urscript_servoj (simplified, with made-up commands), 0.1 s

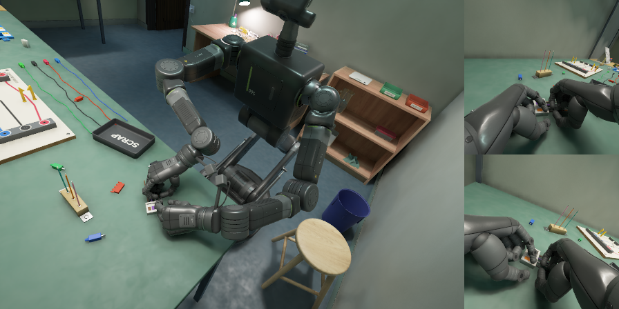R joints 90 1 -95 78 -148 86 -70, 613 67 2, 25 10 -96, 89 -41 19, 0, tips 17 37 106, 19 57 108, 6 44 74, -10 41 66, -21 39 60. L joints 49 25 -24 75 85 -61 4, 615 103 14, -17 -77 -62, -94 31 -12, 2, tips 16 -30 123, 23 -58 123, 5 -37 71, -9 -35 64, -20 -35 59. Torso joints 177. Base. Camera 859 400 597, -65 -37 -66, -66 71 24
right: servoj([1.5644, 0.0248, -1.6544, 1.3577, -2.5827, 1.4962, -1.2232])
right: rq_move(255)
right: set_thumb([0.017, 0.037, 0.106])
right: set_index([0.019, 0.057, 0.108])
right: set_middle([0.006, 0.044, 0.074])
right: set_ring([-0.010, 0.041, 0.066])
right: set_little([-0.021, 0.039, 0.060])
left: servoj([0.8637, 0.4409, -0.4163, 1.3113, 1.4822, -1.0594, 0.0785])
left: rq_move(249)
left: set_thumb([0.016, -0.030, 0.123])
left: set_index([0.023, -0.058, 0.123])
left: set_middle([0.005, -0.037, 0.071])
left: set_ring([-0.009, -0.035, 0.064])
left: set_little([-0.020, -0.035, 0.059])
set_torso([0.177])
set_base([0.000, 0.000, 0.0000])

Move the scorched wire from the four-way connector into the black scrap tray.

right: servoj([1.5624, 0.0224, -1.6563, 1.3493, -2.5851, 1.4896, -1.2236])
right: set_thumb([0.017, 0.037, 0.107])
right: set_middle([0.007, 0.044, 0.074])
right: set_ring([-0.010, 0.041, 0.067])
left: servoj([0.8582, 0.4386, -0.4263, 1.2972, 1.4690, -1.0611, 0.0732])
left: rq_move(245)
left: set_thumb([0.013, -0.029, 0.124])
left: set_index([0.022, -0.058, 0.124])
left: set_middle([0.005, -0.036, 0.071])
left: set_little([-0.019, -0.035, 0.059])
set_base([0.000, 0.000, 0.0002])
